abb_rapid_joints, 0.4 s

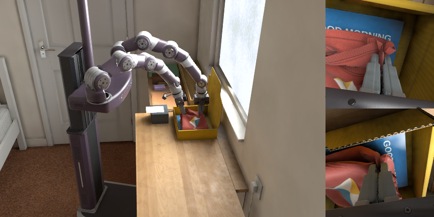R joints -50 69 25 46 -22 27 57, 449 221 77, 29 8 -95, -22 98 2, 6. L joints 5 63 32 47 -2 36 -79, 558 243 73, 3 2 -100, 97 25 4, 7. Torso joints 882. Base. Camera 682 -1617 1209, -17 84 -51, 98 20 0
T_ROB_R: MoveAbsJ [-50.5,69.3,24.5,46.0,-22.0,27.2,56.6], vmax, fine, tool0;
T_ROB_R: g_MoveTo 6.3;
T_ROB_L: MoveAbsJ [5.5,62.7,32.5,46.7,-2.2,36.0,-79.1], vmax, fine, tool0;
T_ROB_L: g_MoveTo 7.4;
Set_torso [881.7];
Set_base [0.0,0.0,0.0];

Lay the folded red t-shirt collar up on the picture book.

T_ROB_R: MoveAbsJ [-51.0,75.1,22.0,41.7,-21.4,28.1,56.4], vmax, fine, tool0;
T_ROB_R: g_MoveTo 5.5;
T_ROB_L: MoveAbsJ [6.9,65.7,31.7,44.9,-1.2,35.5,-81.3], vmax, fine, tool0;
T_ROB_L: g_MoveTo 5.7;
Set_base [0.0,0.1,0.0];
